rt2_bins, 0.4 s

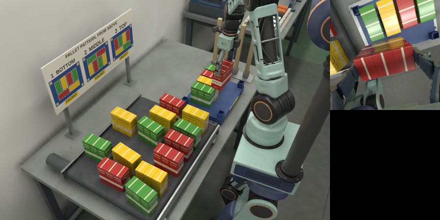R 281 -353 217, 1 1 -100, -19 -98 -1, 114. Base. Camera 56 843 1065, 29 -66 -69, -91 -41 0

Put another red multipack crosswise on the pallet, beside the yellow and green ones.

0 115 123 69 128 129 139 71 128 128 128
